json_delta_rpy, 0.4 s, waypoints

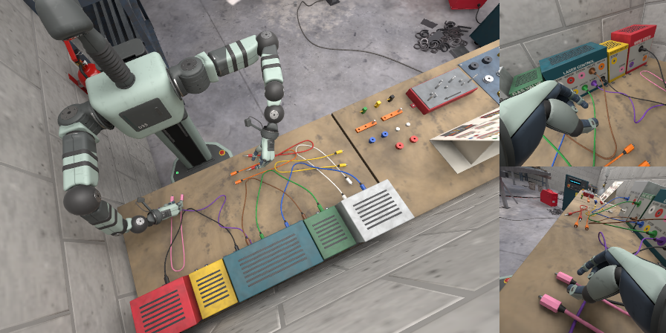R 353 -94 44, -51 21 -84, 33 94 4, 12, tips 12 22 104, 13 56 105, 5 37 63, -8 34 56. L 415 292 252, -5 -59 -81, -100 8 0, 12, tips 12 -22 104, 13 -57 105, 6 -36 62, -8 -34 55. Base. Camera 732 197 1092, -35 8 -93, 41 91 -8

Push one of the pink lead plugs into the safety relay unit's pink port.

{"right": {"position": {"x": -10.7, "y": 13.8, "z": -30.5}, "rotation": {"roll": -0.3, "pitch": -0.8, "yaw": 0.9}, "grip": 0.16, "thumb": {"thumb_x": -0.2, "thumb_y": 0.3, "thumb_z": 0.0}, "index": {"index_x": -0.1, "index_y": 0.3, "index_z": 0.0}, "middle": {"middle_x": -0.1, "middle_y": 0.0, "middle_z": 0.2}, "ring": {"ring_x": 0.0, "ring_y": 0.1, "ring_z": 0.0}}, "left": {"position": {"x": -0.3, "y": -0.3, "z": 0.0}, "rotation": {"roll": 0.0, "pitch": 0.1, "yaw": 0.1}, "grip": 0.17, "thumb": {"thumb_x": -0.1, "thumb_y": 0.3, "thumb_z": 0.0}, "index": {"index_x": -0.1, "index_y": 0.2, "index_z": 0.0}, "middle": {"middle_x": 0.0, "middle_y": -0.1, "middle_z": 0.2}, "ring": {"ring_x": -0.2, "ring_y": -0.5, "ring_z": -0.5}}}
